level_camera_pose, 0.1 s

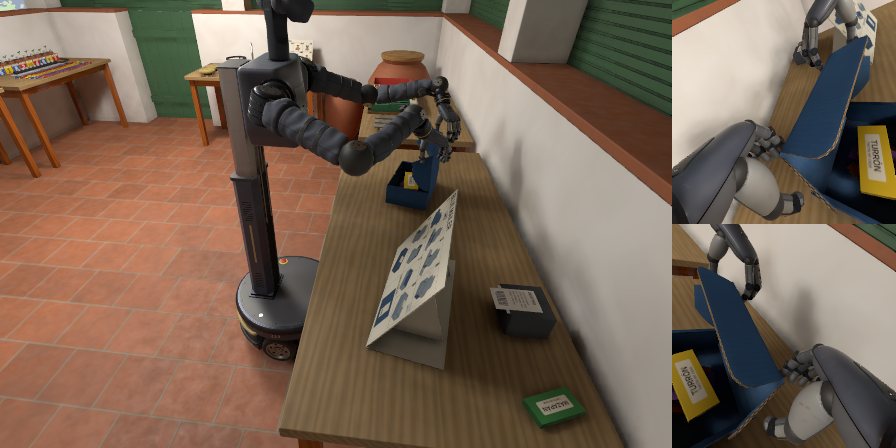R 349 556 1214, 4 99 16, 95 -9 32, 54, tips 15 12 124, 21 81 126, 4 82 125, -13 82 121, -27 84 109. L 445 569 1443, -10 99 -13, -42 8 90, 54, tips 15 -12 124, 21 -81 125, 4 -81 125, -12 -82 122, -27 -84 109. Base. Camera 780, 0 57 82, 100 0 0
R587639554504599516595491532054t500500500i500500500m500500500r500500500l500500500 L611642611490599487458508590054t500500500i500500500m500500500r500500500l500500500 B500500500

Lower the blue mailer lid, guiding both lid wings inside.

R587642553503599517594492533054 Ll500499500
